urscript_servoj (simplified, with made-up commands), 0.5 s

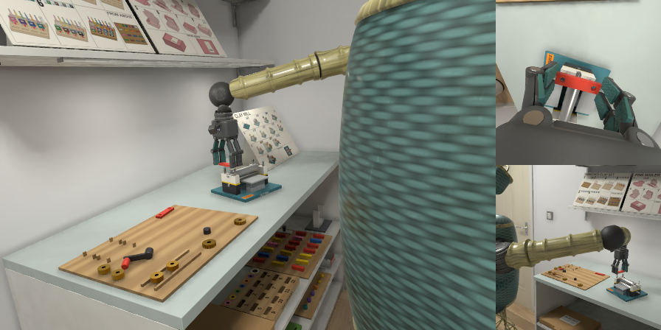R joints 108 36 66 89 -75 -78 -46, 830 -171 131, 0 0 -100, 100 9 0, 75. Torso joints 621. Base. Camera -102 480 395, 76 -60 -24, -63 -77 -7
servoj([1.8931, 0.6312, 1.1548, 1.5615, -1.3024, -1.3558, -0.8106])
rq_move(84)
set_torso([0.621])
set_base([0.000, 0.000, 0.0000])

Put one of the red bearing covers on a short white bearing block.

servoj([1.8754, 0.6404, 1.1547, 1.5608, -1.3174, -1.3459, -0.8169])
rq_move(106)
set_base([0.000, 0.000, -0.0001])
